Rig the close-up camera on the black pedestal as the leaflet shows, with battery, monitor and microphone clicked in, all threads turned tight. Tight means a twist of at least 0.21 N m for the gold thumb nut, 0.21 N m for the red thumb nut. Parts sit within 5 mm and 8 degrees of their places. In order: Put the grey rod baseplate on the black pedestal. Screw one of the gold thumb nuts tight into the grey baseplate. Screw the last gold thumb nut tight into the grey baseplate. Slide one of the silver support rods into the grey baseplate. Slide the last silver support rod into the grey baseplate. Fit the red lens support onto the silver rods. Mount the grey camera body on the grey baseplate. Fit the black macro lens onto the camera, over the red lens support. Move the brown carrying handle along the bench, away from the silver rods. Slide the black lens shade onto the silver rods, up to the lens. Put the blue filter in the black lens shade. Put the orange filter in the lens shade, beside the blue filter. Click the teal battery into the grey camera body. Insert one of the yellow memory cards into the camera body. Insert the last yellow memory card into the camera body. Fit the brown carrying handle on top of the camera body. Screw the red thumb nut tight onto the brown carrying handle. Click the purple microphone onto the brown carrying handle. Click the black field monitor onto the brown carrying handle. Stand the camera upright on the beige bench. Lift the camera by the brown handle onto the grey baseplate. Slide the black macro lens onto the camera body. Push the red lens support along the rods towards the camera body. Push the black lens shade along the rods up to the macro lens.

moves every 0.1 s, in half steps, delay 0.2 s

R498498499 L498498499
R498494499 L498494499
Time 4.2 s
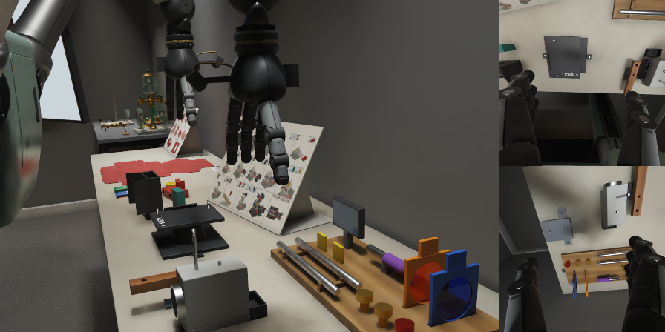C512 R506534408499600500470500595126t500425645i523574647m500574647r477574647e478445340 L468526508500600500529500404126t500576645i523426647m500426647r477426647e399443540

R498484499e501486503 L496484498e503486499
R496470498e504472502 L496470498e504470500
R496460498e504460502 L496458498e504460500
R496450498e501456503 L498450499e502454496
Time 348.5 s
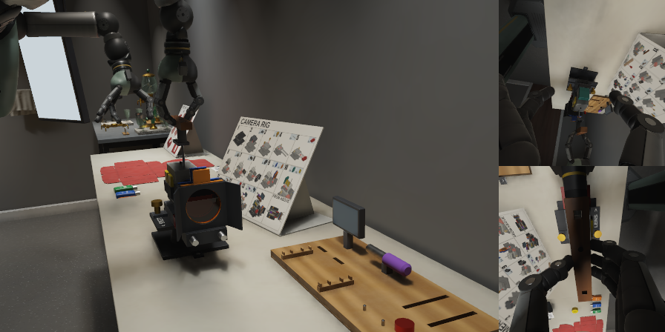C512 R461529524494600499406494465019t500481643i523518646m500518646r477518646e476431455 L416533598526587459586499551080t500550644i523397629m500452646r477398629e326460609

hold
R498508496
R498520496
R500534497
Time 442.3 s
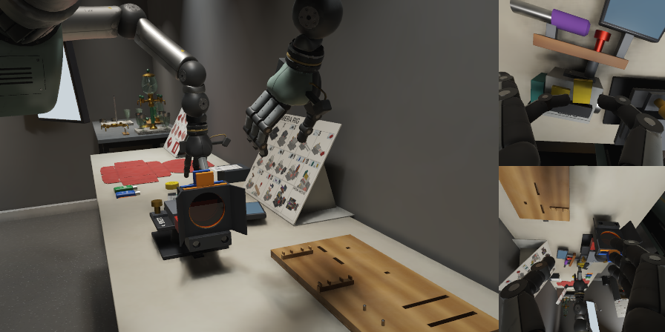C512 R517533458476588541413500450080t500450645i523548647m500548647r477548646e481459376 L467582571501600500534500406039t500531630i523403634m500474630r477398629e418463602

Li500493494
Li500497497
hold
hold
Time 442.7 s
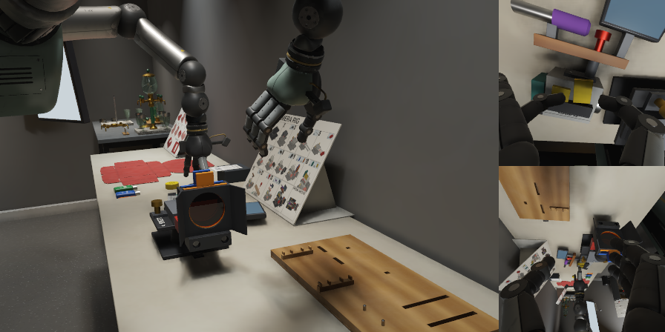C512 R517533458476588541413500450080t500450645i523548647m500548647r477548646e481459376 L467582571501600500534500406043t500531629i523397629m500470630r477397629e417463603

L499502502
L499508502499500502500
L498514499
L500520497
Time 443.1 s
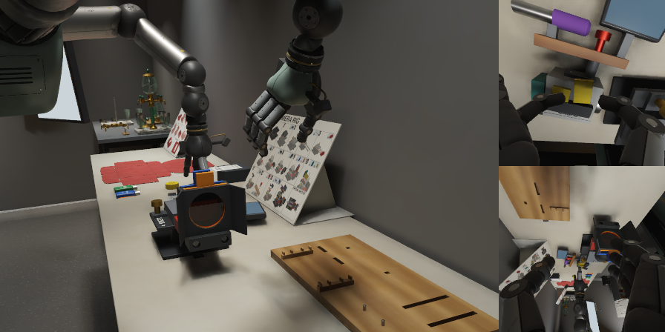C512 R517533458476588541413500450080t500450645i523548647m500548647r477548646e481459376 L467582571501600500534500406043t500531629i523397629m500470630r477397629e418464602

L498526499
L498528499499500502500
L498522499e503532500
L497514500e499530504
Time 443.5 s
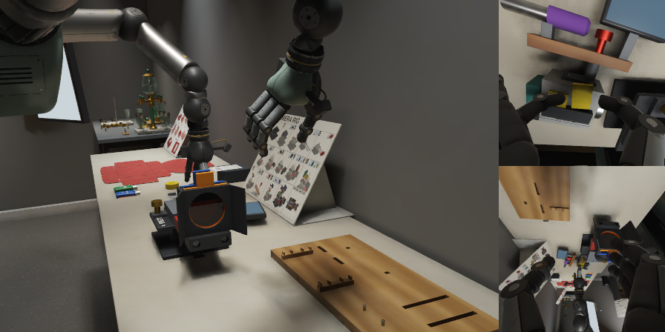C512 R517533458476588541413500450080t500450645i523548647m500548647r477548646e481459376 L467587570500600500534500406043t500531629i523397629m500470630r477397629e419468601

L496506502
hold
hold
hold
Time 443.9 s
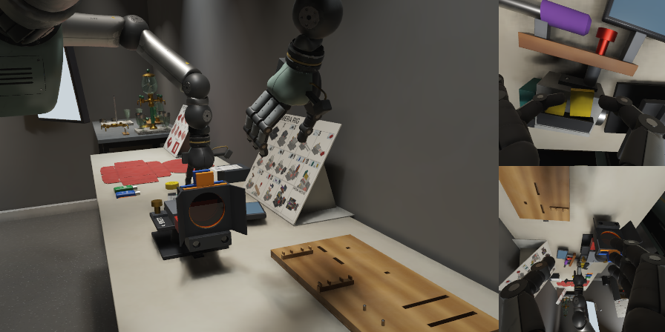C512 R517533458476588541413500450080t500450645i523548647m500548647r477548646e481459376 L467590570500600499534500406043t500531629i523397629m500470630r477397629e419471602

L499500502
hold
L497502500
L497504500
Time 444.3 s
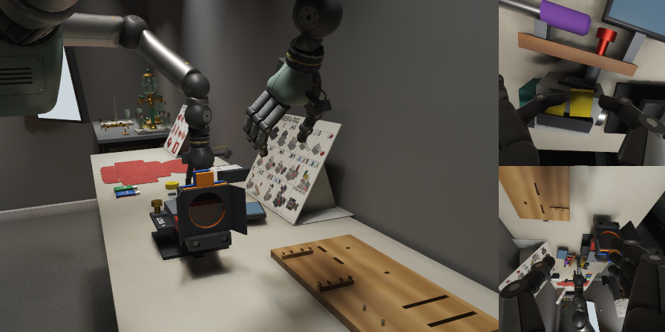C512 R517533458476588541413500450080t500450645i523548647m500548647r477548646e481459376 L468590570500600499534500406043t500531629i523397629m500470630r477397629e419472602

L497506500
L497506500
L496506502
L496504502
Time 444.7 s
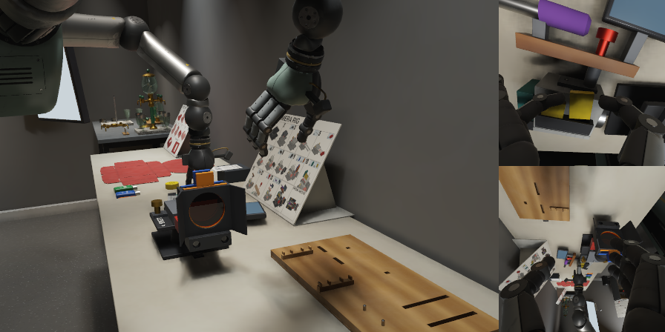C512 R517533458476588541413500450080t500450645i523548647m500548647r477548646e481459376 L468592570500600499534500406043t500531629i523397629m500470630r477397629e419473601

hold
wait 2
Lt500495500m500503500
Lt500494500m500505500
Lt500494500
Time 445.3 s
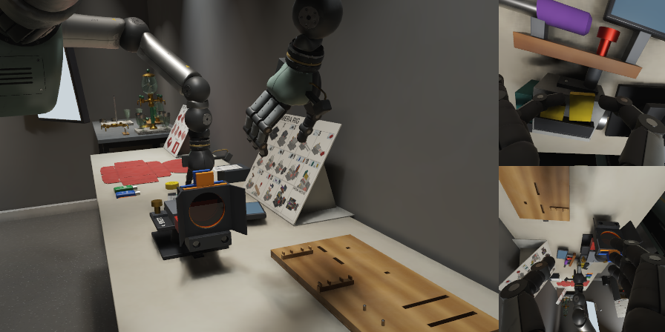C512 R517533458476588541413500450080t500450645i523548647m500548647r477548646e481459376 L467593570500600499534500406042t500531629i523397629m500471630r477397629e419473601

Lm500505500
Lt500497500m500505500
Lm500505500
Lt500502500m500501500
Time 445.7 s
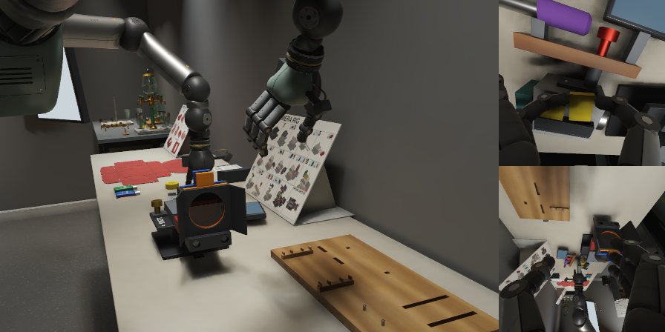C512 R517533458476588541413500450080t500450645i523548647m500548647r477548646e481459376 L467593570500600499534500406031t500526629i523397629m500476631r477397629e419473601

Lt500500499i500503502m500503499r500503502
Lt500499499i500506505m500504498r500506505
Lt500496499i500506505m500506498r500506505
Lt500496499i500506505r500506505
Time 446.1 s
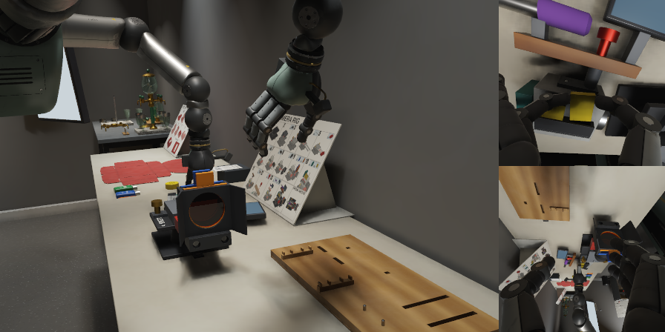C512 R517533458476588541413500450080t500450645i523548647m500548647r477548646e481459376 L467592570500600499534500406030t500526629i523400631m500478630r477400631e419473601

Li500506505r500506505
Li500507505r500507505
Li500507504r500507504
Li500507504r500505503
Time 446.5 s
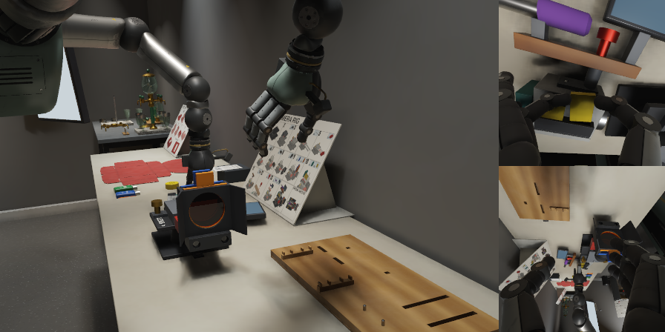C512 R517533458476588541413500450080t500450645i523548647m500548647r477548646e481459376 L467592570500600499534500406029t500525629i523407637m500479630r477407637e419473601

Li500507504r500505503
Lr500507504
Li500505503m500505498
hold
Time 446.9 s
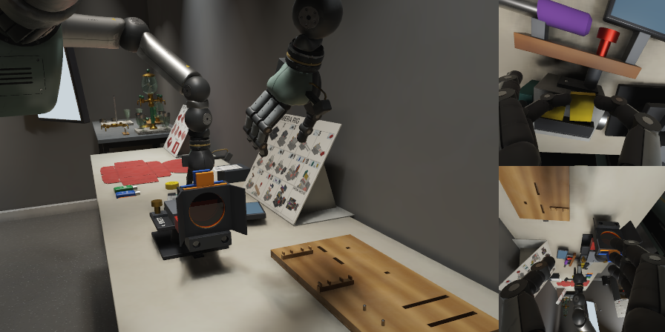C512 R517533458476588541413500450080t500450645i523548647m500548647r477548646e481459376 L467592570500600500534500406029t500525629i523415641m500479630r477412640e419473601

hold
hold
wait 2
L498498499500502497500
L500496497498506496500
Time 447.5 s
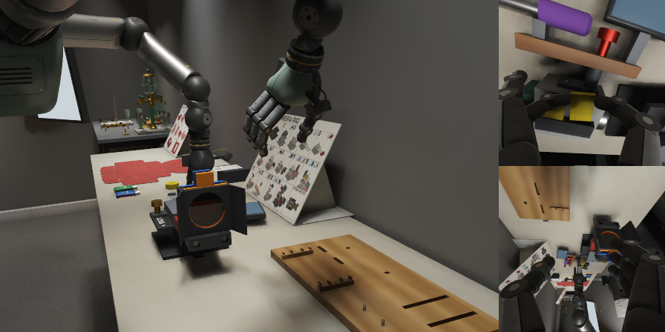C512 R517533458476588541413500450080t500450645i523548647m500548647r477548646e481459376 L467592571499600500534500406029t500525629i523418643m500479630r477413640e419473601

L500496497500510494500e491508508
L498496496499516492500e481514515
L498496493499520492500
L500496494499518492500
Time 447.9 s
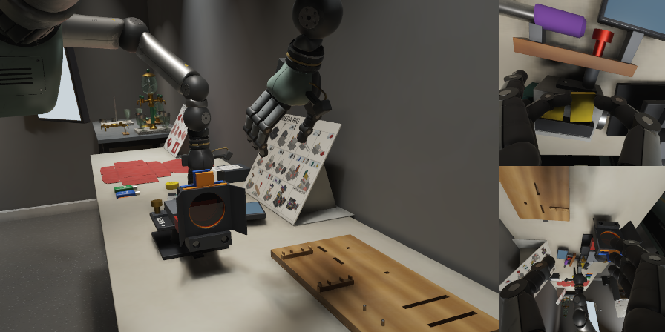C512 R517533458476588541413500450080t500450645i523548647m500548647r477548646e481459376 L468592570503600500527499404028t500525629i523418643m500479630r477415642e417474603

L498498496500512494500
L500498500500506497500t500496498
L499498502500502497500
L497500500
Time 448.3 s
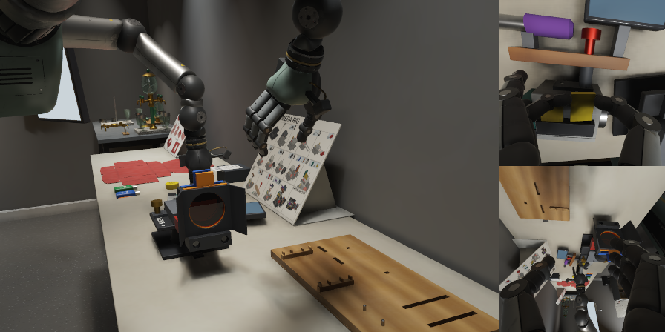C512 R517533458476588541413500450080t500450645i523548647m500548647r477548646e481459376 L468591569507600500517499402028t500525629i523418643m500479630r477416642e416473604

hold
hold
hold
L497500500496500499500
L496500502493502499500
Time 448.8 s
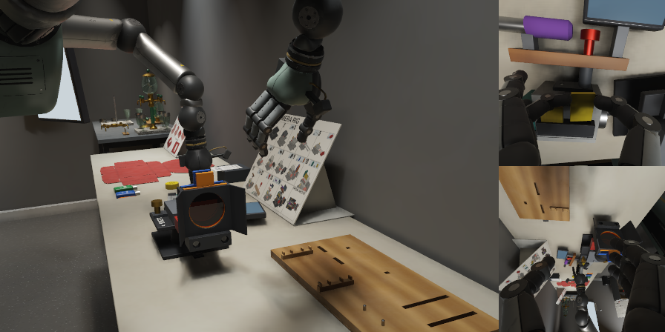C512 R517533458476588541413500450080t500450645i523548647m500548647r477548646e481459376 L468591569508600500517499401028t500525629i523418643m500479630r477416642e416473604

L494500500490502496500
L494500500487500494500
L493502502487500497500
L493504502490502496500
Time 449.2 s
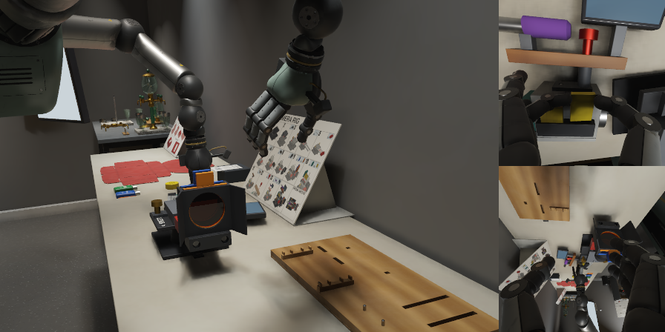C512 R517533458476588541413500450080t500450645i523548647m500548647r477548646e481459376 L468591568510599494516492402028t500525629i523418643m500479630r477414641e413474607

hold
hold
hold
L495506503494498498500
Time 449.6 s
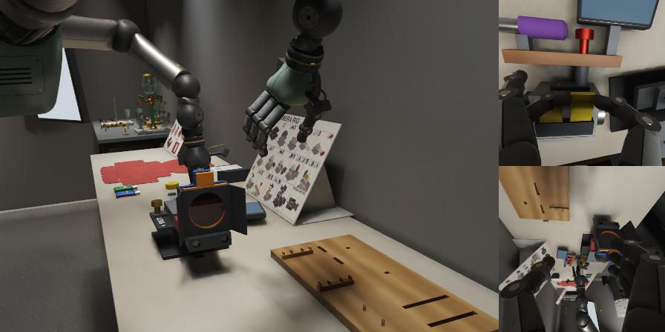C512 R517533458476588541413500450080t500450645i523548647m500548647r477548646e481459376 L468590568511599492515490402028t500525629i523418643m500479630r477414641e411474608

L495504503494498495500
L495504503495500490500
L493504505495500488500
L495504503495500488500
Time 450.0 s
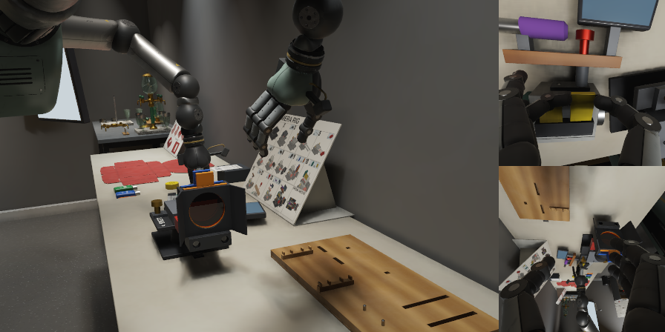C512 R517533458476588541413500450080t500450645i523548647m500548647r477548646e481459376 L468590568514599492515490402028t500525629i523418643m500479630r477414641e410474609

L495504503495500490500
hold
L497506503
hold
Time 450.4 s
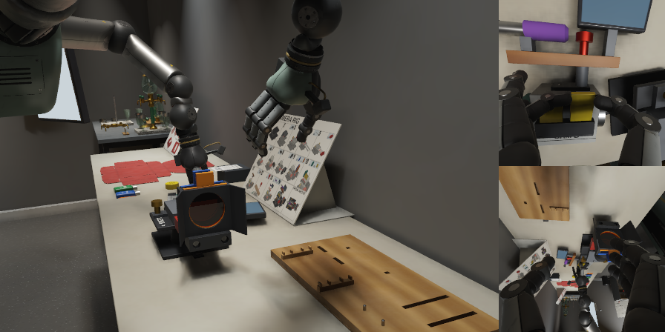C512 R517533458476588541413500450080t500450645i523548647m500548647r477548646e481459376 L468589569519598492514489402028t500525629i523418643m500479630r477414641e407474611

hold
L497508503497500500500
L497508503497500503500
L500508503498500509500
L500510503499500513500
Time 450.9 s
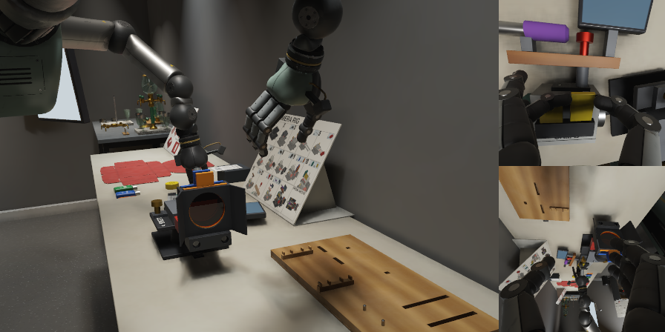C512 R517533458476588541413500450080t500450645i523548647m500548647r477548646e481459376 L468590569517598493515490402028t500525629i523418643m500479630r477414641e408474610

L500510503502500513500
L500508503501500511500
L500506503501500508500
L499504502500500506500
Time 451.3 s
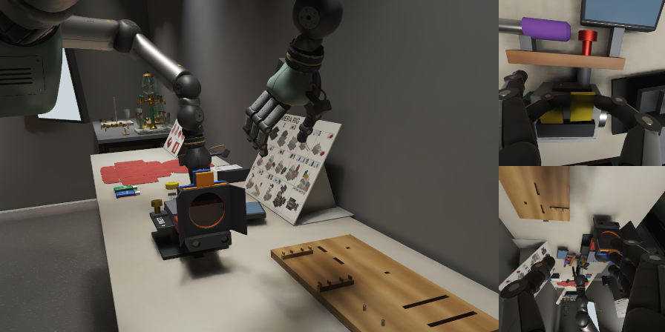C512 R517533458476588541413500450080t500450645i523548647m500548647r477548646e481459376 L469591569509600496516494401028t500525629i523418643m500479630r477415642e414474605

hold
L497502500499500502500
hold
hold
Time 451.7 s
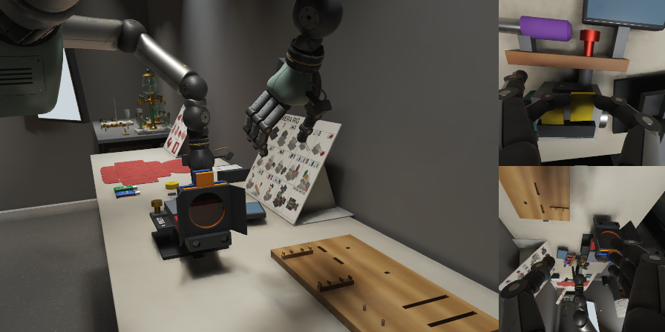C512 R517533458476588541413500450080t500450645i523548647m500548647r477548646e481459376 L469592569504600497516496401028t500525629i523418643m500479630r477416642e417474604

Lm500503500
Lt500499500m500501500r500501500
Lt500501500m500500499r500501500
Lm500500499r500500501
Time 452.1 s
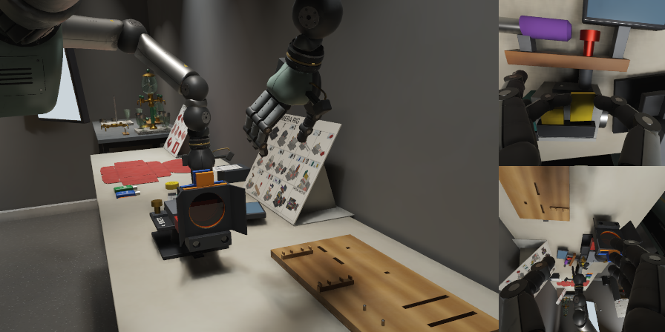C512 R517533458476588541413500450080t500450645i523548647m500548647r477548646e481459376 L469592569504600497516496401028t500525629i523418643m500479630r477416642e417474603

Lt500502500m500499500r500500501
L496500502t500502500m500498500
Lt500504500m500496500r500499499
L496500502498500499500t500506500i500493496m500493500r500495496
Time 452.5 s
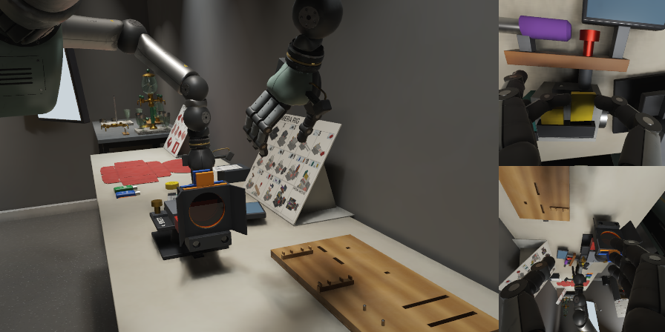C512 R517533458476588541413500450080t500450645i523548647m500548647r477548646e481459376 L469592569504600497516496401030t500526629i523418643m500478630r477415642e417474604

Li500487492m500493500r500492494
Li500487491r500483488
Li500488491r500485489
Li500491493r500491493
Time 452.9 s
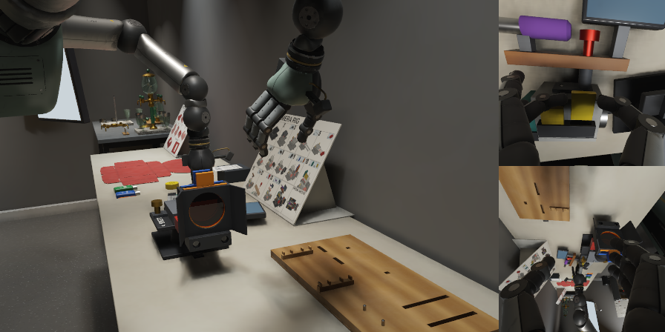C512 R517533458476588541413500450080t500450645i523548647m500548647r477548646e481459376 L469592569504600496516496401041t500531629i523410639m500472630r477410638e416474604

Li500494496
Li500496497r500498498
hold
L499498502t500499500
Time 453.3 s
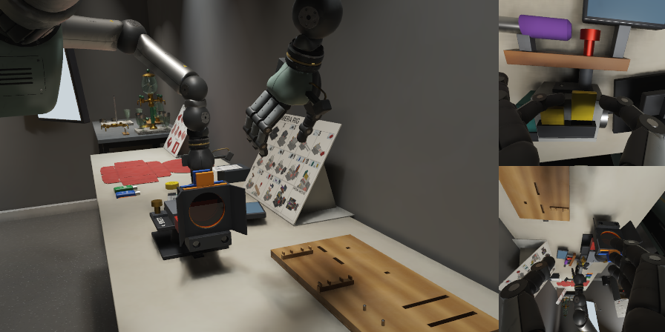C512 R517533458476588541413500450080t500450645i523548647m500548647r477548646e481459376 L469592569504600496516495401044t500532629i523399630m500470630r477401632e416474604

L499494502i500497497
L497490500500500503500i500497497
L497490500499500510500i500497497r500497497
L499492502499500520500
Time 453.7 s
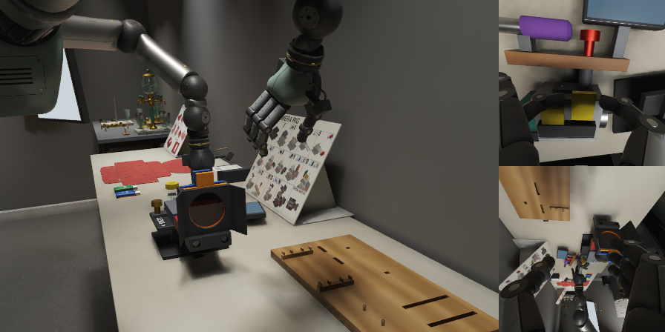C512 R517533458476588541413500450080t500450645i523548647m500548647r477548646e481459376 L469591569504600496516495401044t500532629i523401632m500470630r477399631e416474604

L499496502496500529500i500497498
L498500499495500536500
L498500499496500541500i500496496
L497500500496500541500i500498498
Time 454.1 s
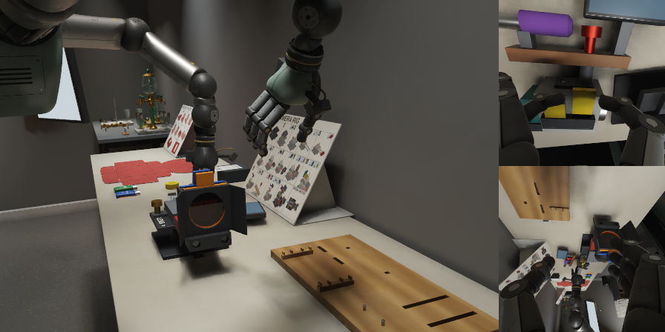C512 R517533458476588541413500450080t500450645i523548647m500548647r477548646e481459376 L469590569487599494517496401044t500532629i523400632m500470630r477400631e425475595

L497500497495500536500
L497500497498500527500
L498498499500500516500
hold
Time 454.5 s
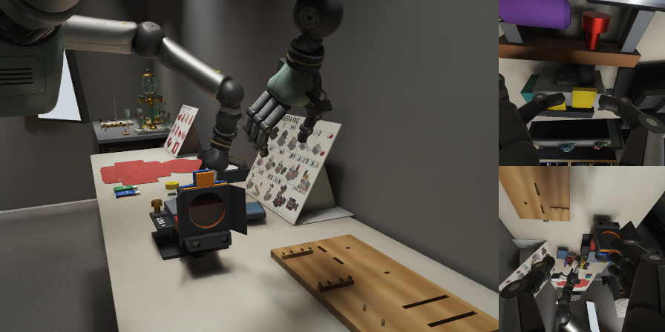C512 R517533458476588541413499450080t500450645i523548647m500548647r477548646e481459376 L468591569459591490517497402044t500532629i523398629m500470630r477400631e437481576

hold
hold
hold
L497502500500502500500
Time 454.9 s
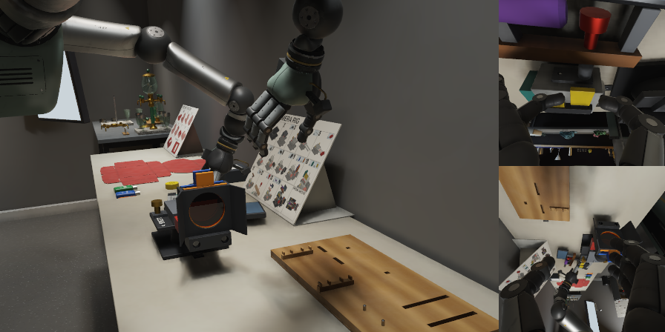C512 R517533458476588541413500450080t500450645i523548647m500548647r477548646e481459376 L468591569455589490517498402044t500532629i523398629m500470630r477400631e439483573

L497506500
L497510500502502501500
L496512499
L496510499
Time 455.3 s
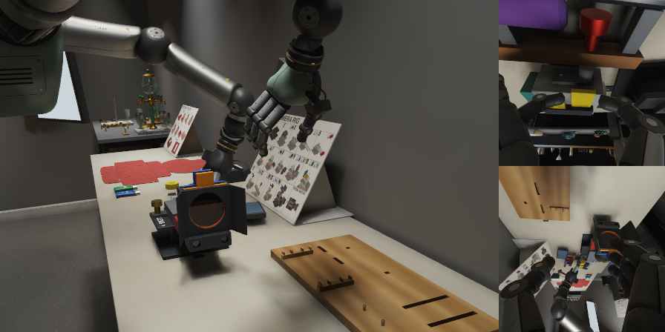C512 R517533458476588541413500450080t500450645i523548647m500548647r477548646e481459376 L468592569454589491516498401044t500532629i523398629m500470630r477400631e439484571

L497508500
hold
hold
hold
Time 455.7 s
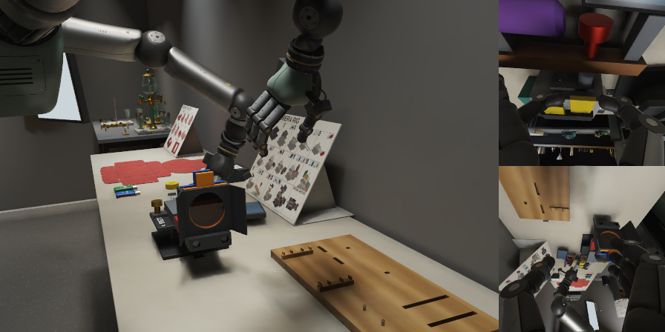C512 R517533458476588541413500450080t500450645i523548647m500548647r477548646e481459376 L469594569454588491516499401044t500532629i523398629m500470630r477400631e440486569

L494498500
Lt500497500m500501500r500498498
Lt500494500m500505500
Lt500490500m500508500
Lt500490500m500511501
Lt500500499m500501500
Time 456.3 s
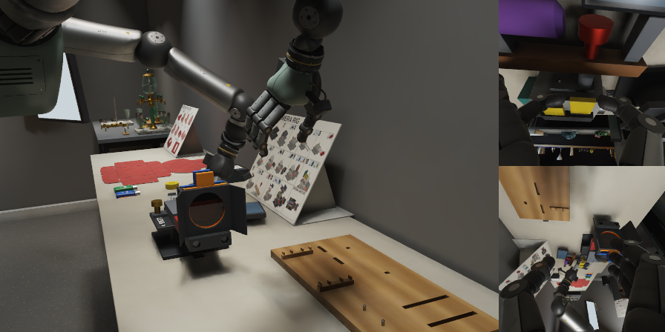C512 R517533458476588541413500450080t500450645i523548647m500548647r477548646e481459376 L468594569454588491516499401035t500527629i523398629m500474630r477400632e440486569

Lt500500499i500504503m500503498r500499499
Lt500498497i500506505m500507495r500503502
Lt500496498i500506505r500506505
Lt500494498i500506505m500508498r500506505
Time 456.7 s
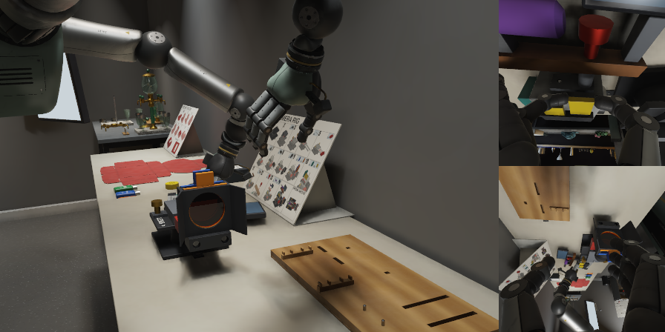C512 R517533458476588541413500450080t500450645i523548647m500548647r477548646e481459376 L469594569454588491516499401031t500525629i523399631m500476630r477401633e440486569

Li500506505r500504503
Li500507505r500503502
Lt500494498i500507504m500508497r500503502
Li500507504m500509497
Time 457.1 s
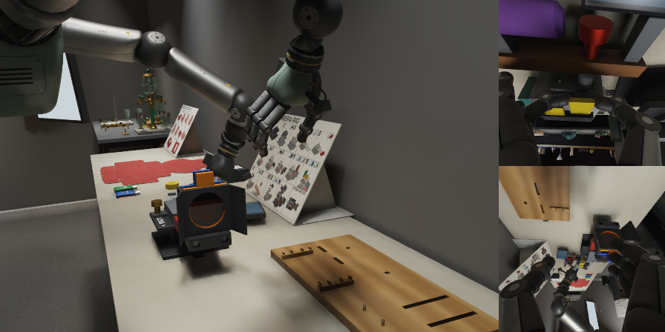C512 R517533458476588541413500450080t500450645i523548647m500548647r477548646e481459376 L469594569454588491516499401029t500524628i523406636m500477630r477408638e440486569

Li500507504r500502501
Li500507504r500502501
Li500507504r500502501
Lr500504502
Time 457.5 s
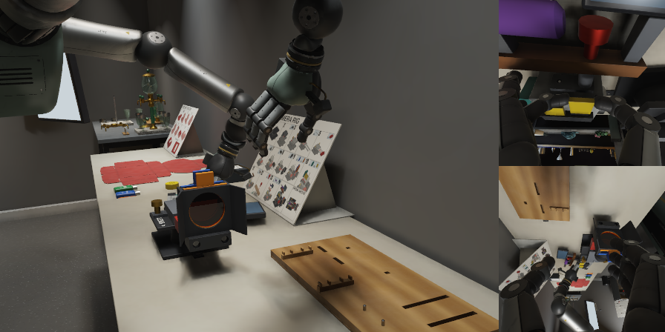C512 R517533458476588541413500450080t500450645i523548647m500548647r477548646e481459376 L468594569454588491516499401029t500524629i523415642m500477630r477412640e440486569

hold
Li500502501r500504502
Lr500504502
hold
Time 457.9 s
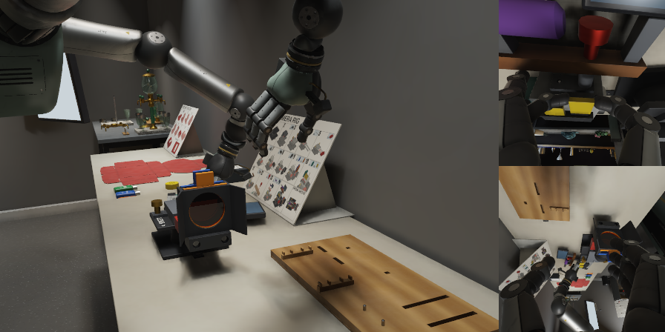C512 R517533458476588541413500450080t500450645i523548647m500548647r477548646e481459376 L468594569454588491516499401029t500524629i523421645m500477630r477418644e440486569

L494498500m500509496r500503502
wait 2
L493498499501500498500r500501500
L492496501501500496500
L490496502499500492500
L490494502499500492500r500503501
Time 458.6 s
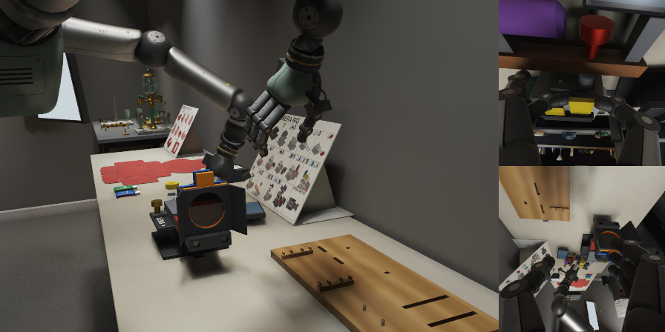C512 R517533458476588541413500450080t500450645i523548647m500548647r477548646e481459376 L468594569455589492516499401029t500524629i523421645m500477630r477418644e439485571

L492494501499498492500
Lr500503501
L497496500500500497500
L496498499
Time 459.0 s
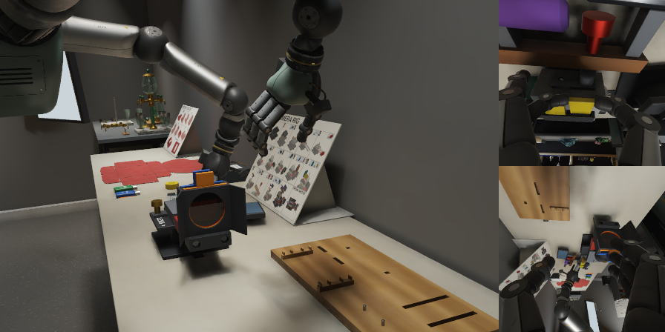C512 R517533458476588541413500450080t500450645i523548647m500548647r477548646e481459376 L467593569460591492517498401029t500524629i523421645m500477630r477420644e436482579

hold
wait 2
L496498499
L497498497499502502500
L495498496497504503500
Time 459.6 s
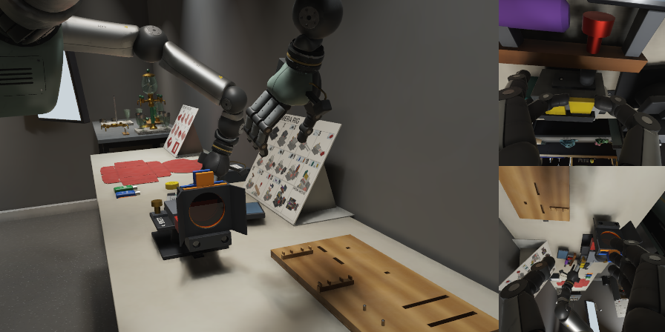C512 R517533458476588541413500450080t500450645i523548647m500548647r477548646e481459376 L467593569460591492516498401029t500524629i523421645m500477630r477420644e436481579

hold
L494498498
hold
L493498499
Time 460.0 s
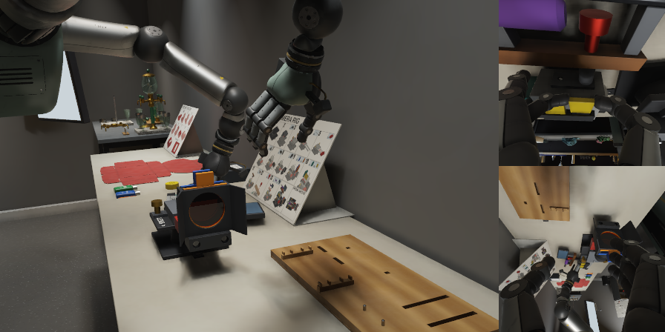C512 R517533458476588541413500450080t500450645i523548647m500548647r477548646e481459376 L467593568459591492514497401029t500524629i523421645m500477630r477420644e436482578

hold
L493498499
L490498499
L489500498500500500500
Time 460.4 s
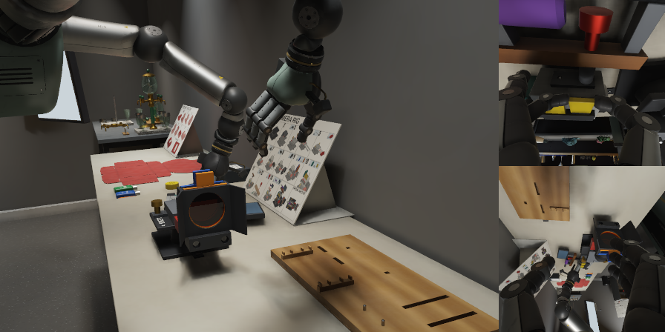C512 R517533458476588541413500450080t500450645i523548647m500548647r477548646e481459376 L466593568459591492514497401029t500524629i523421645m500477630r477420644e436481579

L487500499
L497498500
hold
hold
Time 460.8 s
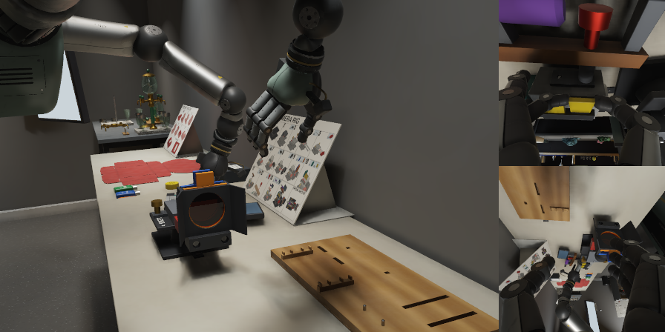C512 R517533458476588541413499450080t500450645i523548647m500548647r477548646e481459376 L465593568459591492514497401029t500524629i523421645m500478630r477420644e436481579

L496500502
hold
hold
Lt500493497i500500499m500511495r500501501
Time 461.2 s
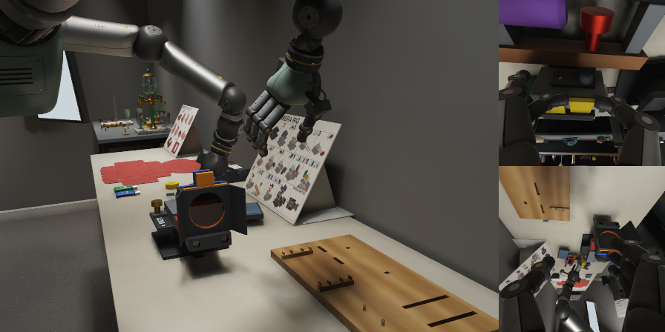C512 R517533458476588541413500450080t500450645i523548647m500548647r477548646e481459376 L466593568459591492514497401029t500524629i523421645m500478630r477420644e436481579

Lt500488495i500498499m500518491r500499500
Lt500485493i500499499m500522488r500500501
Lm500523488r500501501
Lt500485493i500501501
Li500501501r500500499
hold
Lr500501500
Lr500503501
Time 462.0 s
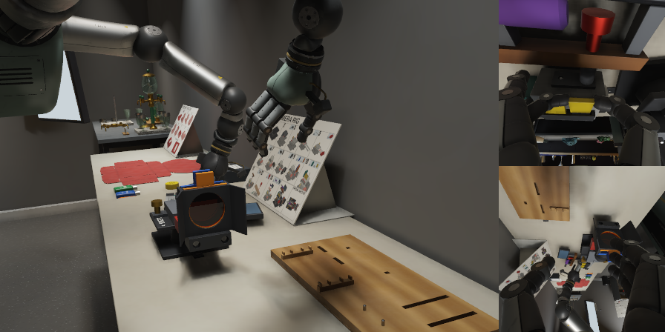C512 R517533458476588541413500450080t500450645i523548647m500548647r477548646e481459376 L466593568459591492514497401027t500523629i523421645m500478629r477420644e436481579

hold
L498496499498502499500
L498496499498502496500
L500494497498502496500
L497494497497502497500
L498496499
